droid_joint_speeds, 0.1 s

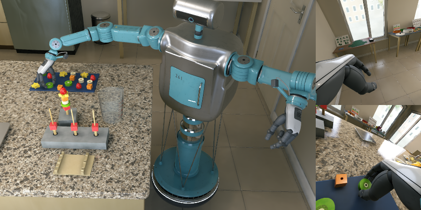R joints 67 80 -66 51 115 -51 -28, 476 -668 25, 3 16 -99, 99 -17 0, 34, tips 15 19 125, 21 68 126, 4 68 126. L joints 84 94 -44 104 84 -78 63, 456 509 291, 34 -37 -87, -73 -68 0, 14, tips 15 -27 124, 15 -67 125, 7 -44 74. Torso joints 299. Base. Camera 1266 604 991, -65 -44 -62, -59 81 4

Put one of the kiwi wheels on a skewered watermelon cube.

[0.08, 0.03, 0.03, 0.05, -0.09, -0.07, 0.08, 0.80, 0.000, 0.049, -0.009, 0.001, -0.020, -0.012, 0.000, 0.000, 0.000, 0.00, 0.00, 0.00, 0.00, 0.00, 0.00, 0.00, 0.85, 0.000, 0.000, 0.000, 0.000, 0.000, 0.000, 0.000, 0.000, 0.000, 0.000, 0.000, 0.000, 0.00]
